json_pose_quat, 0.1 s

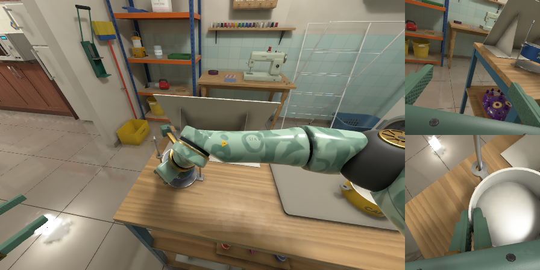R 437 217 84, 17 55 -82, 95 -30 0, 5. L 222 503 76, 99 -15 -7, -15 -99 -2, 110. Base. Head 18 38. Camera 212 26 445, 75 24 -62, 30 -95 0
{"right": {"position": [0.437, 0.217, 0.084], "rotation": [0.178, -0.770, -0.562, -0.243], "gripper": 0.005}, "left": {"position": [0.222, 0.503, 0.076], "rotation": [0.045, 0.730, -0.062, 0.679], "gripper": 0.110}, "base": [0.000, 0.000, 0.000], "head": [0.306, 0.668]}

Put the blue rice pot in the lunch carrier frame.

{"right": {"position": [0.436, 0.217, 0.059], "rotation": [0.177, -0.770, -0.563, -0.245], "gripper": 0.000}}
